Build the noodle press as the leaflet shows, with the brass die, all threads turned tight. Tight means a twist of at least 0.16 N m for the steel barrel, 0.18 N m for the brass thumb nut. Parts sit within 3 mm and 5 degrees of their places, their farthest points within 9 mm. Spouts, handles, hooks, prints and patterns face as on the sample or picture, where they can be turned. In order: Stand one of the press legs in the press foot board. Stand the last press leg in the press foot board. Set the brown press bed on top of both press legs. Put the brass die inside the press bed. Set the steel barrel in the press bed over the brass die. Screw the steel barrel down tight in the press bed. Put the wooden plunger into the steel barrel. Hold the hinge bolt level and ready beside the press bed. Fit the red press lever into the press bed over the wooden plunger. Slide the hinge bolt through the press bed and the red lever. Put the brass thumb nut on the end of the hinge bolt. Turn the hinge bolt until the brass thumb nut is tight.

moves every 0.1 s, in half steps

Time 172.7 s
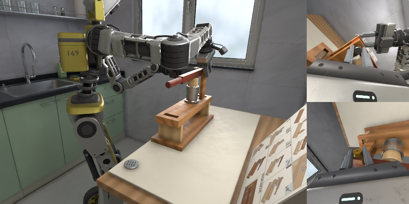C518 R568544482528587541454550427028e519513397 L553542490584500446460432438023e449575548

hold
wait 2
L498498498515500489500
L498498498534500479500
L498498498557500462500
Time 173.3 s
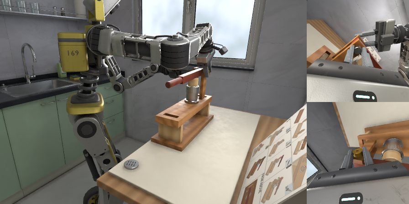C518 R568544482528587541454550427028e519513397 L553542490584500446456443431023e450575551

L498498498578502450500
L498498498589502443500
L498498498591502441500
L498498498591502443500
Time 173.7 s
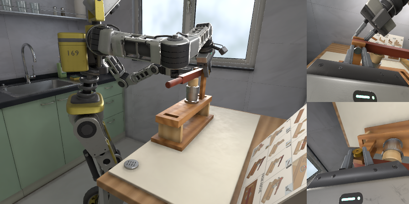C518 R568544482528587541454550427028e519513397 L553542490584500446447514417023e456569563

L498498498591502443500
L498500498591502443500
L498500498591502443500
L498500500593502443500
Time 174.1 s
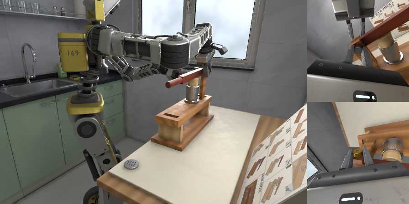C518 R568544482528587541454550427028e519513397 L553542490584500446469582451023e463560573

L498500500593502443500
R500498502 L498500500593502443500
L498500498593502443500
L498500498591502443500e536430529
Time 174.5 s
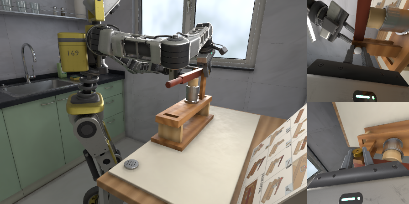C518 R568544482528587541454550427028e519513398 L553542490584500446511598518023e469549581

R498498502 L500500500591502445500
L500500500593500445500
L500500500593500443500
L500500500593500443500
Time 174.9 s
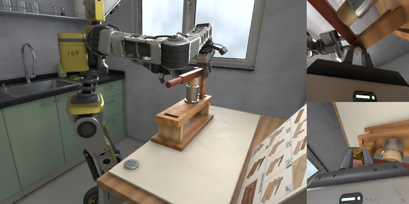C518 R568544482528587541454550427028e519514398 L553542490584500446546552572023e477533584

L500500500591500443500
L500500500591500443500
L500498500593500443500
L500498500593500443500e528420478
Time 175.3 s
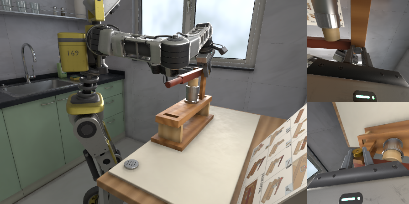C518 R568544482528587541454550427028e519513398 L553542489585500447551473581023e483518583

L500498500591500445500
L500498500591500445500
L502498500586500446500
L502498502568502457500
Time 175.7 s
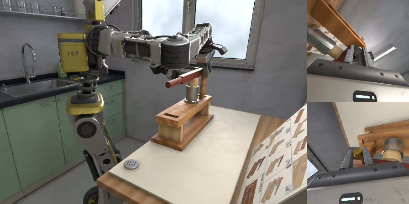C518 R568544482528587541454550427028e519514398 L553542489585500447526413541024e487503576

L502498502546500471500
L502498502523500486500
hold
hold
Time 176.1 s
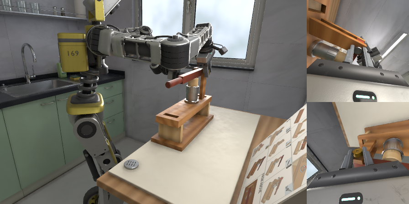C518 R568544482528587541453550427028e519514398 L553542489584500446514403522023e488498574

R498498502496498502500
R498498500490498505500
R498500500481500511500
R496500500475500516500
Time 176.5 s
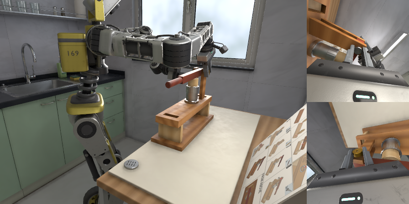C518 R568544482524591535451542424028e521512401 L553542489584500446514403521023e488498574

R496500500473498518500
R496500500471498518500
R496500500470500520500
R496500498470500520500
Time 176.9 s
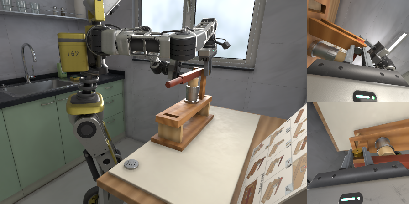C518 R568544481511598516448519417029e526509412 L553542489584500446514403521023e488498574

R496500498470500520500
R496500498468500520500e515470563
R496500500468500520500e511464563 Le503492492
R496500498468500520500e507464563
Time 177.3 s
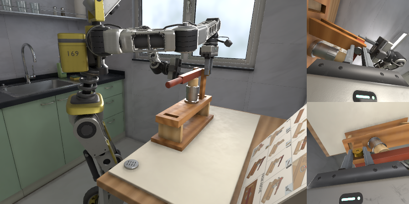C518 R567544481498600494447494416030e530503425 L553542489584500446514403521023e488498573

R496500498470500520500e507468569
R496500498473498518500
R496500498479498514500e500482552
R496500498485500509500
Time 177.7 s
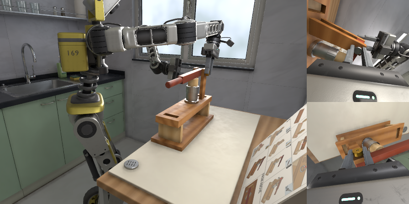C518 R567544481486596476449472419029e530497437 L553542489584500446514403521023e488497573

R496500500492500505500
hold
hold
R500498500500500500500
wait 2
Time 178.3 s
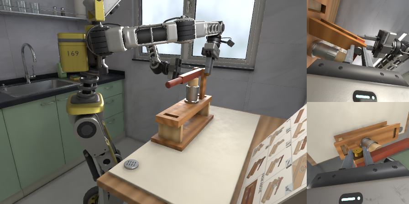C518 R567544480484595473449468420029e530497440 L553542489584500446514403521023e488497573

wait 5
R500500500500500500518 L500498500500498498517
hold
L500498500500500500500
hold
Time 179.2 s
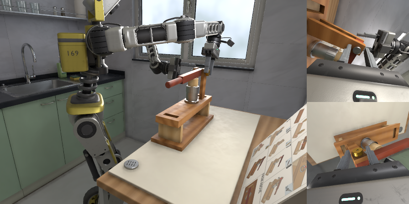C518 R567543480484595473449469420047e530497440 L553541490585500447513403521040e488497573

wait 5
L500502498
hold
hold
R500498500 L498500500
